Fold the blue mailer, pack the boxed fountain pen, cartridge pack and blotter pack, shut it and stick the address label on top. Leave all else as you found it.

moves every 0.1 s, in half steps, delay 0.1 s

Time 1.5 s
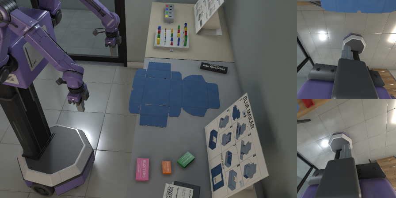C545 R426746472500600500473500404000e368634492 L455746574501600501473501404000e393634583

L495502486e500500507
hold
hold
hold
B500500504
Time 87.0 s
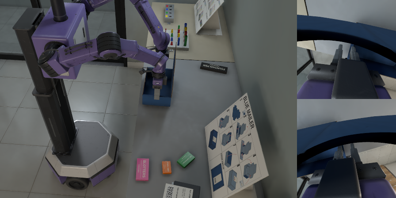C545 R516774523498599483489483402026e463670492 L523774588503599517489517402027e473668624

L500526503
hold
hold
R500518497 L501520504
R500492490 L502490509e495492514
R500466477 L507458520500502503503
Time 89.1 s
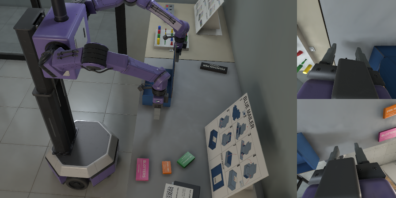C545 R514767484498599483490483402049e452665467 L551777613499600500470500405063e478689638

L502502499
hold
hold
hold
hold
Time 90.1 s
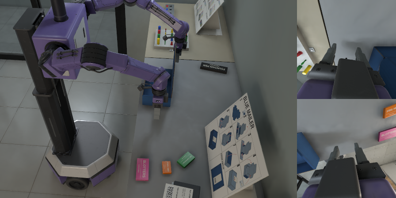C545 R515766484498599483489483402049e453665467 L552777613500600500470500404063e480689638

B543500500
B553500500
B560500500
B562500500
B560500500
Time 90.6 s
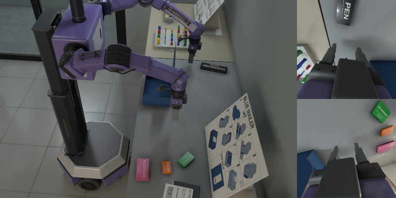C545 R540767483498599483490483402049e473665465 L576778611500600500471500404063e500689636

B553500500
B543500500
B529500500
R493496500499500498500 B514500500
hold
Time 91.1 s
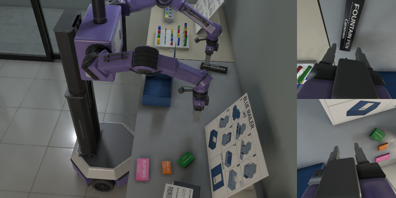C545 R562768481497599483490483402049e499665463 L599778609499600500470500404063e525689634

hold
hold
hold
hold
R503500500
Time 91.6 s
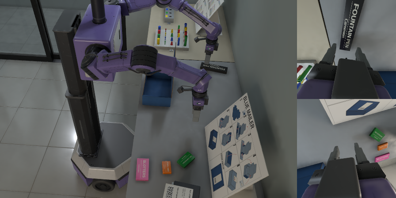C545 R561767481498598483489483402049e498665464 L598778609500600500470500404063e525689634

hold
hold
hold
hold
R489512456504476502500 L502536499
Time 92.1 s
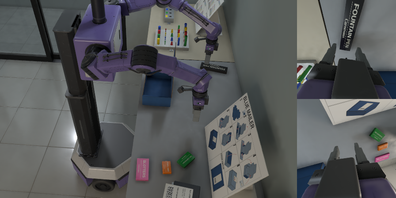C545 R561767481498598483490483402049e499665464 L598778609500600500471500404063e525689634

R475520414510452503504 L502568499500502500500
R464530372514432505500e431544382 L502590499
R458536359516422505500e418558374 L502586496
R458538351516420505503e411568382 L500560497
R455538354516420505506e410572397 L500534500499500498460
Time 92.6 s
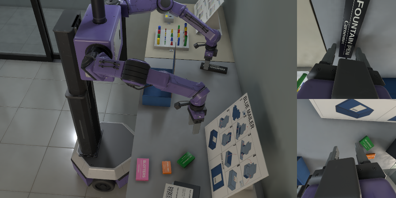C545 R556772460501600491529491405056e487672445 L598791608499600500470500405063e526698631

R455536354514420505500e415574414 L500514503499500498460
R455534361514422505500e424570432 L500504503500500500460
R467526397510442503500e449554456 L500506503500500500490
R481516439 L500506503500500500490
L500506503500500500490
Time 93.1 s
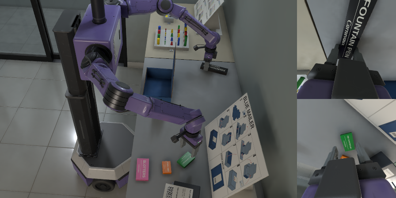C545 R549777438500600500566500425059e475683433 L598792609500600500469500405047e527699630

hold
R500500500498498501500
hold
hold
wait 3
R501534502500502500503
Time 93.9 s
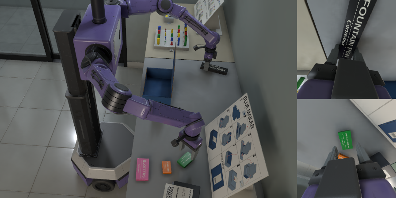C545 R548778436500600500569500427059e474685432 L598792609500600500469500405046e527699631

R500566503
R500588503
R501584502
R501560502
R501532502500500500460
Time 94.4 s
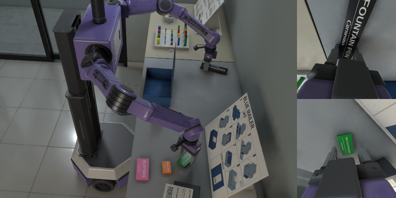C545 R548788436500600500568500427062e478688434 L598792609500600500469500405046e526699631

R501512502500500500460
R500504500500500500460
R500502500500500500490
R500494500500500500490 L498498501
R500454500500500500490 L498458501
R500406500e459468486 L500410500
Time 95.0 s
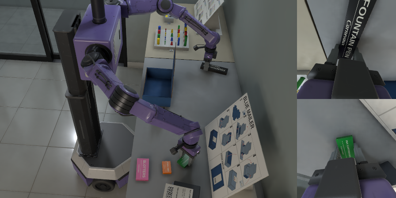C545 R548792436500600500568500427044e480689434 L598792609500600500469500405046e527699631

R500366500e447460483 L500366500
R498354501e446460485 L497352500
R497388502 L496386501
R498434501 L498432501
hold
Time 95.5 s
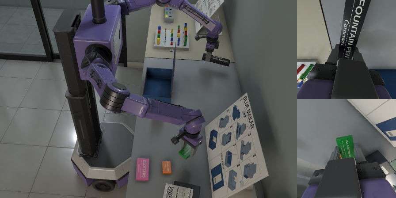C545 R548771436501600500568500427044e471683432 L598772609501600500469500405045e524686634

hold
hold
hold
hold
hold
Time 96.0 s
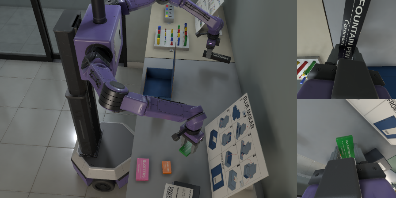C545 R548768436500600500568500427044e470682432 L598768609500600500469500405045e524684635

hold
B499500500
B492500500
B479500500
B464500500
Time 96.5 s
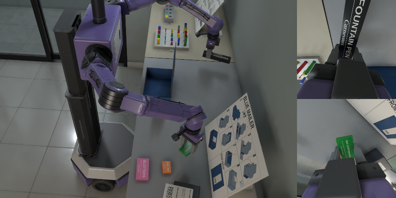C545 R547769436499600500568501427044e467682432 L597769609499600500469500405045e520684635

B451500500
B442500500
B437500500
B437500500
B442500500
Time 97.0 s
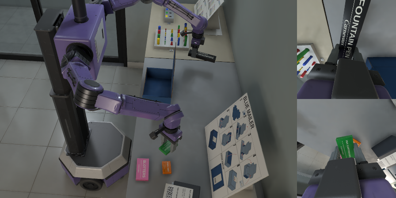C545 R519768438500600500568500427044e439682434 L569768611500600500469500405045e492684637

R503500500 B452500500
B465500500
B480500500
hold
hold
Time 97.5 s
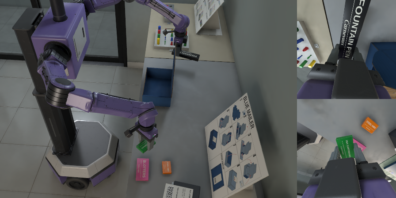C545 R500768440500600500568500427044e423682435 L550768613500600500469500405045e477684639

hold
hold
hold
R501496547500480500500 L448490507
R507496592500460500500 L400484510
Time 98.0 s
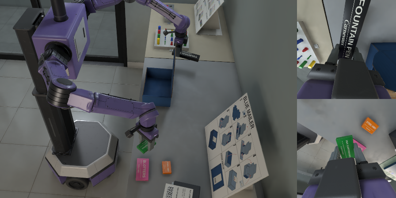C545 R501768440500600500568500427044e423682435 L551768613500600500469500405045e477684639

R511496634500442500500 L355480517e431396592
R510492653502436499500 L332474519e418400594
R508492657502434499500 L323476521e413414588
R509492658502434499500 L325480514e412428576
R511496657502432499500 L337488503500508503500e420442560
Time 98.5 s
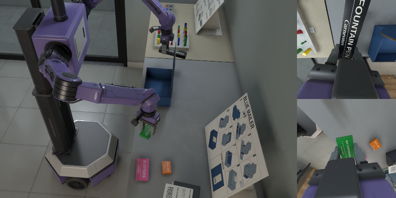C545 R503767462500600500588500453044e430678440 L528765616501600500469501405045e465667653

R510496650502436499500 L358494487501520502500e437456540
R506496611502452499500 L401498455503542498500e473474508
R502498566 L447502423505564494500e509490476
L496502392507582492500e543506447
L532504376507592490500e560520430
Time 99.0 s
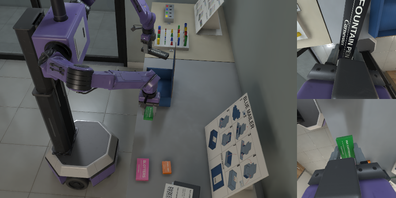C545 R504766487500600499599500488044e440675447 L503764612502600501454502411045e455659660

L553504367506596488500e564530422
L562506366506598488500e563538420
L564504366504598489500
L563504365504598489500
R500498500 L565504363505598486500
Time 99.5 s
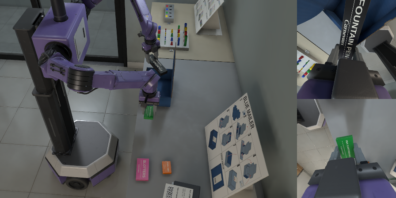C545 R505767488500600500599500489044e440675448 L513765585510599503408511461045e469666642

L561504369505594486500e544556422
L547502402503570490500
hold
L513498478
hold
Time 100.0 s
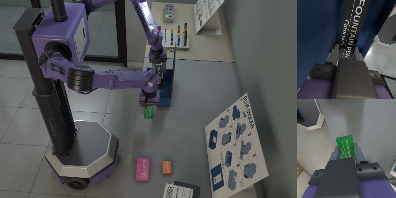C545 R505767488500600500599500489044e440675448 L521766566516599499402516508045e475673631

L502498499499502498500
hold
hold
hold
hold
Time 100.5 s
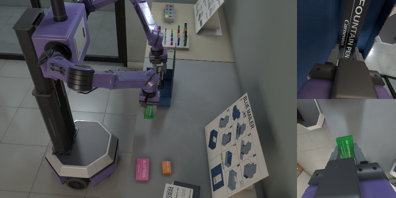C545 R505766488500600500599500489044e440675448 L522765565517599498402517510045e475674631

hold
R497498500
hold
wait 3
L510528500500500493500
L519558498498500487500
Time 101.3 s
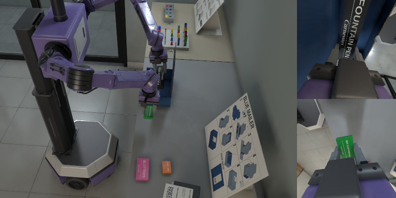C545 R504766488500600500599500489044e440675448 L522765565517599498402517510045e475674631

L526586498498500481500
L530594497496500478500e517544472
L526590498498500481500e515546476
L520580497496500485500
L514566499
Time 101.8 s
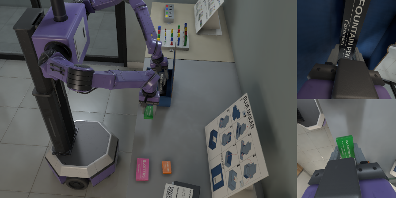C545 R504766488500600500599500489044e440675448 L527779565527596497404527510045e477680627

L509554498
L504536499
hold
hold
hold
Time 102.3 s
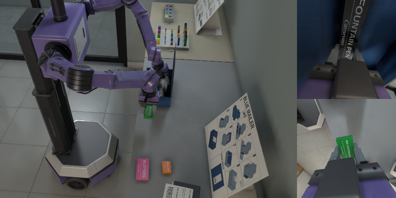C545 R504766488500600500599500489044e440675448 L529789564530595495405531509045e479685625

L500504500504502499500
hold
L500502500504502499510
L498502501504500499509
hold
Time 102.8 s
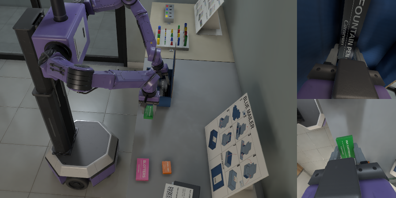C545 R504766488500600500599500489044e440675448 L529789564531595495405531510055e479686625

hold
L500494500
L496466501501500504500
R502500509 L488432501502500509500
R506502551 L472392503502500519500e485448536
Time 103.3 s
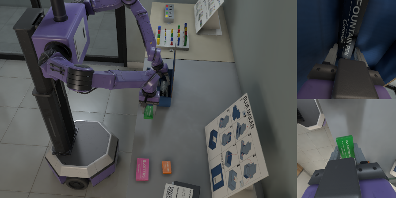C545 R504766488500600500599500489044e440675448 L528787565530595497405530510054e479685624

R510504600500500503500e557492555 L460372513502500526500e479440548
R513508643e577490582 L457392553501500524500e473448578
R515510666501500504500e583494600 L463428598500502517494e467456600
R516514674501500504500e582500611 L470462636e460470620
R516514674501500504500e576506618 L474478652501500504495e450478630
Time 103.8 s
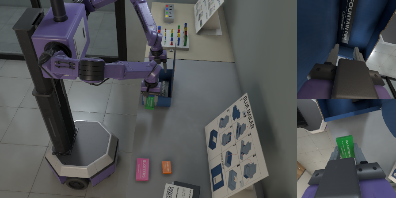C545 R507768508498600500599502489044e450673458 L522768573518598497402519510048e475675635

R516514674502500503500e570514623 L474484658e443488633
R514514665502500503500e560520620 L475486659501500502494e433496633
R508512624 L473486660e423506631
R504508575 L476488654e419514621
L480492613
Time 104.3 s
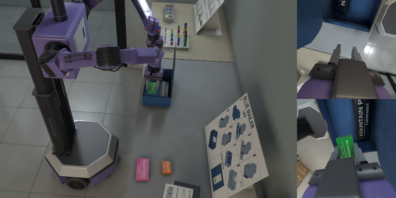C545 R509770539495600500599504489044e463676482 L517765606518598497402518510036e460672665

L487496565
L494498525
hold
R502500499
hold
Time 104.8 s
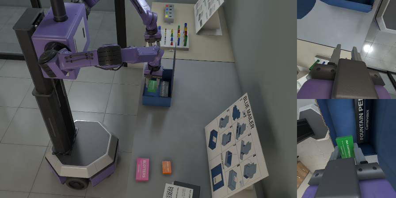C545 R509771540496600501599504489044e464676483 L516764613517598498402517511036e456674671

R500504500
R499536498501500504500
R499572498500500507500
R497594500
R497596500501500504500
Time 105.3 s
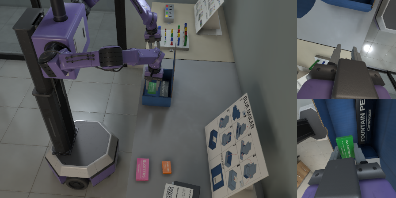C545 R509776540493600501599507489044e465679484 L516764614517598498402517510036e456674671

R497584500
R497568500
R499544498500500500500
hold
R500508500
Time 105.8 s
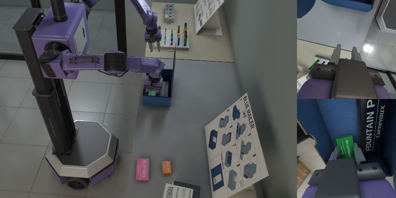C545 R509791540492600501599508489044e468688487 L516764614517599498402517511036e456674671

hold
hold
R500500500500500500510
R500500500500500500508
hold
hold
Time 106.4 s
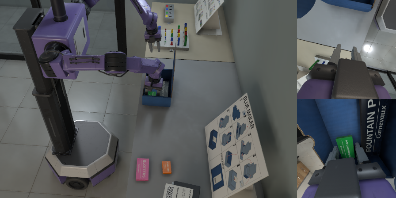C545 R509791540492600501599508489052e468689488 L516764614517599498402517510036e456674671

R500494500
R500464500e494484485
R503428500500500497500
R507386500501500494500
R507368490500500493500
R501396442498498494500e463434441
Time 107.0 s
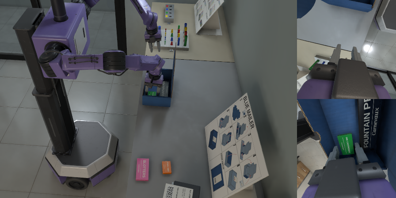C545 R510783540493600501599507489052e467684485 L516764614517599498402517510036e456674671

R492442386499498496503e453458405
R484484339499498498500e443482378
R479504316500496500500e434496369
R477512310500496500500e425508371
R477514310499496498504e417514377
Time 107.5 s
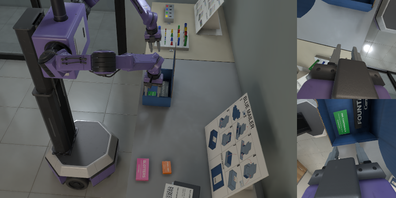C545 R509771520497600501599503490055e458675469 L516764614517599498402517510036e456674671

R477514310499496498500e412522386
R475514308499496498503e405526394
R476516305e407532407
R474516306499496498500e405534417
R475516308e409540429
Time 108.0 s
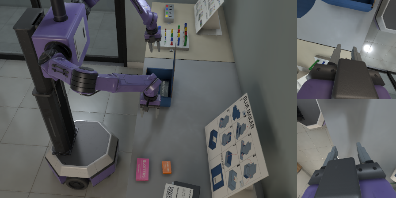C545 R504773481498600501600502493062e437680443 L516764614517599498402517510036e456674671

R475516308499496498505e414542439
R477516307e423544451
R476514305499498498500
R475516304499498498500
R475514314497496500500
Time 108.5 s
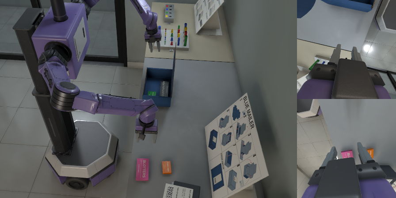C545 R501775448499600501600501495067e425687435 L516764614517598498402517510036e456674671

R481510362497498500500
R489506418497498500503
hold
hold
R499500496
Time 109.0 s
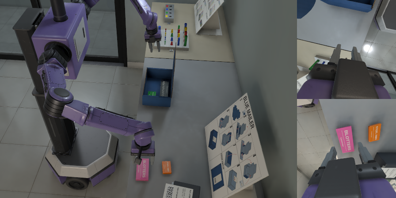C545 R497777423500600501600500497070e420691432 L516764614517599498402517511036e456674671

hold
hold
hold
hold
hold
R500534503500500500503
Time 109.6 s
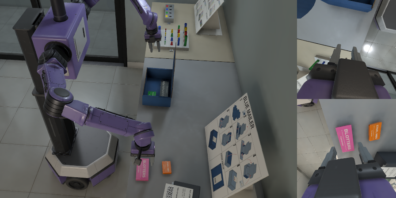C545 R497777423500600500600500497070e420691432 L516764614517599498402517511036e456674671

R500568503
R498590504
R498586501
R498560501
R500534500499500498460
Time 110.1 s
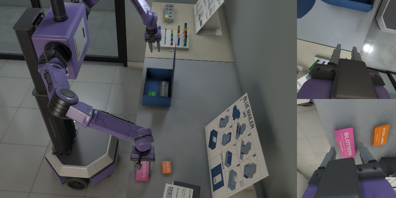C545 R497788424500600500600500497073e424693434 L516764614517599498402517511036e456674671

R500512500499500498460
R500502500499500498460
R500502500500500500490e493508498
R500502500500500500490e496506498
R500502500500500500490
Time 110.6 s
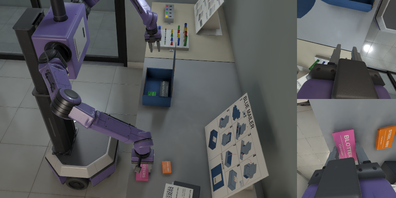C545 R497792424500600500600500497054e425695434 L516764614517599498402517510036e456674671

hold
hold
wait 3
R500450500
R500400500
R502366506
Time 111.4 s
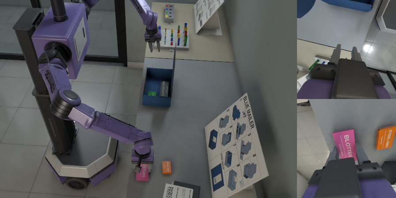C545 R497792424500600500600500497054e425695434 L516764614517599498402517510036e456674671

R500366517
R503398548501502502500e474478495
R510434580e496484501
R515468616
R518486644500502503500
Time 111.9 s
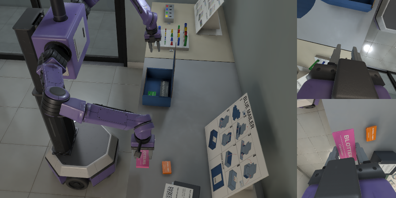C545 R497770429500600500600500496054e418689432 L516764614517599498402517511036e456674671

R517496662
R517500672501502502500
R519502674501502502500e571464541
R519504674502502503500e580466550
R519504674e585468559
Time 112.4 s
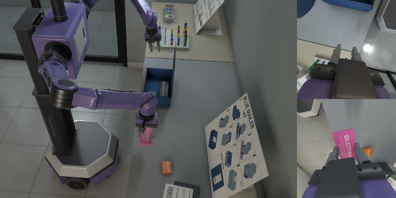C545 R501769458499600499600501495054e427683437 L516764614517599498402517510036e456674671

R519502674501502502500e587466569
R519502674501504502500e589472578
R518502677e589476588
R520504676e588482597
R520504676503502500500e584488605
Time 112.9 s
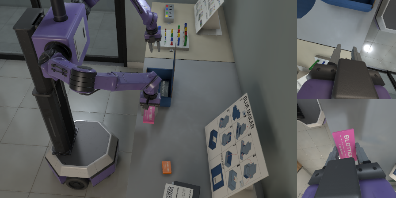C545 R505769491497600499600503493054e444677450 L516764614517599498402517510036e456674671

R520502676504502502500e579494611
R520502676e574502617
R520502676501502502500e567508622
R520502676501502502500
R521502677
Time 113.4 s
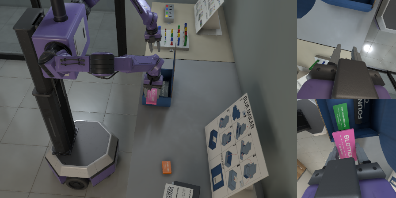C545 R509770523496600500600504492054e459675471 L516764614517599498402517511036e456674671

R521502677503504500500
R518502677e533534640
R518502670503504500500e524544635
R512502626
R507500575
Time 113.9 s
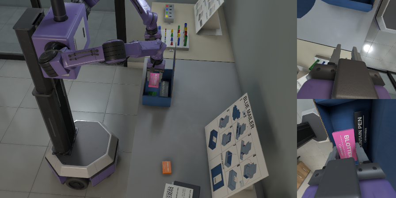C545 R513771556494600500599505490054e467680497 L516764614517599498402517510036e456674671

hold
hold
R501498502
hold
R501506502
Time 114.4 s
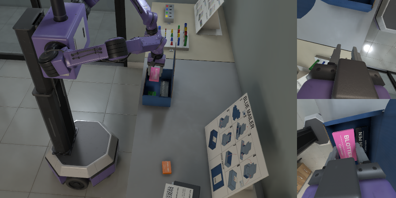C545 R513771565495600501599505489054e468683505 L516764614517599498402517511036e456674671

R498536501500500503500
R494570499500500507500
R492590499502500509500
R493592500
R496582501501500504500
